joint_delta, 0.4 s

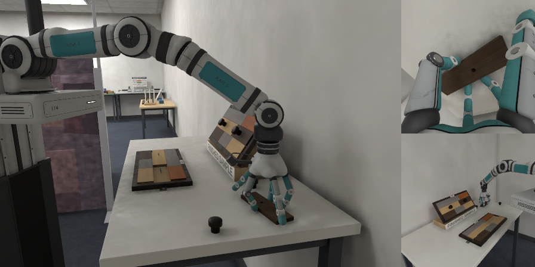R joints 1 77 48 0 54 -35, 769 -17 15, 0 0 -100, 83 56 0, 59, tips 0 -37 147, 109 -35 133, 22 30 146, -22 30 146, -109 -35 133. Torso joints 812. Base. Camera 723 -730 364, -18 96 -21, 98 18 -2

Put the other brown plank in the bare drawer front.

R498451550500499505497t500503499i500500500m501499500r501498499l503500502 B500500500
